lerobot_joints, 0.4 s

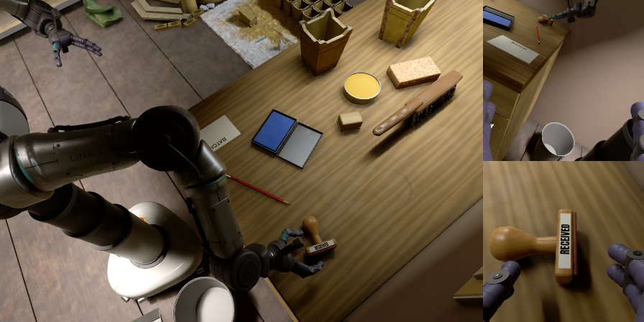R joints 92 36 -51 93 147 -66 -40, 225 -571 48, 62 -46 -64, -54 -84 8, 56, tips 0 -34 96, 8 33 97, -8 33 97. L joints 113 40 21 96 33 -67 -34, 301 105 155, -19 -96 -19, -94 12 33, 83, tips 0 50 96, 8 -49 97, -8 -49 97. Torso joints 397. Camera 105 -571 628, 32 33 -89, 57 -82 -10
{"right_j1.pos": 92.3, "right_j2.pos": 36.0, "right_j3.pos": -51.2, "right_j4.pos": 92.5, "right_j5.pos": 147.1, "right_j6.pos": -66.4, "right_j7.pos": -39.5, "right_grip.pos": 67, "right_thumb_x.pos": 0.0, "right_thumb_y.pos": -33.5, "right_thumb_z.pos": 95.9, "right_index_x.pos": 7.6, "right_index_y.pos": 33.3, "right_index_z.pos": 97.0, "right_middle_x.pos": -7.6, "right_middle_y.pos": 33.3, "right_middle_z.pos": 97.0, "left_j1.pos": 112.5, "left_j2.pos": 39.8, "left_j3.pos": 21.1, "left_j4.pos": 96.2, "left_j5.pos": 33.2, "left_j6.pos": -67.2, "left_j7.pos": -33.6, "left_grip.pos": 100, "left_thumb_x.pos": 0.0, "left_thumb_y.pos": 50.0, "left_thumb_z.pos": 96.0, "left_index_x.pos": 7.6, "left_index_y.pos": -49.4, "left_index_z.pos": 96.7, "left_middle_x.pos": -7.6, "left_middle_y.pos": -49.4, "left_middle_z.pos": 96.7, "t1.pos": 396.7}

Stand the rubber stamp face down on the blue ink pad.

{"right_j1.pos": 93.3, "right_j2.pos": 31.0, "right_j3.pos": -60.0, "right_j4.pos": 91.7, "right_j5.pos": 134.3, "right_j6.pos": -63.9, "right_j7.pos": -38.0, "right_grip.pos": 68, "right_thumb_x.pos": 0.0, "right_thumb_y.pos": -33.7, "right_thumb_z.pos": 95.8, "right_index_x.pos": 7.6, "right_index_y.pos": 33.6, "right_index_z.pos": 97.0, "right_middle_x.pos": -7.6, "right_middle_y.pos": 33.6, "right_middle_z.pos": 97.0, "left_j1.pos": 112.5, "left_j2.pos": 39.8, "left_j3.pos": 21.1, "left_j4.pos": 96.1, "left_j5.pos": 33.2, "left_j6.pos": -67.2, "left_j7.pos": -33.6, "left_grip.pos": 100, "left_thumb_x.pos": 0.0, "left_thumb_y.pos": 50.0, "left_thumb_z.pos": 96.0, "left_index_x.pos": 7.6, "left_index_y.pos": -49.4, "left_index_z.pos": 96.7, "left_middle_x.pos": -7.6, "left_middle_y.pos": -49.4, "left_middle_z.pos": 96.7, "t1.pos": 396.7}
